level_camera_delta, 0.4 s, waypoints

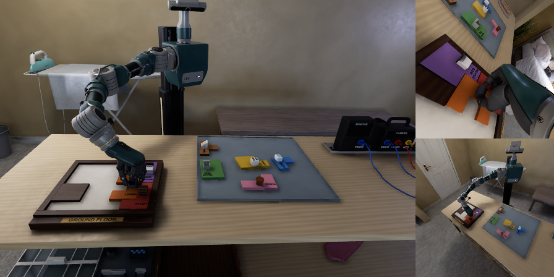R -215 479 623, 0 99 -16, 100 0 6, 15, tips 15 25 124, 15 66 126, 7 45 62, -10 43 56, -22 41 51. Base. Camera 531, 2 45 89, 100 -4 0

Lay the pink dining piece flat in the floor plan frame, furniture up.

R506472501500502500509t500495500i500507500m499500507r500497508l501498506
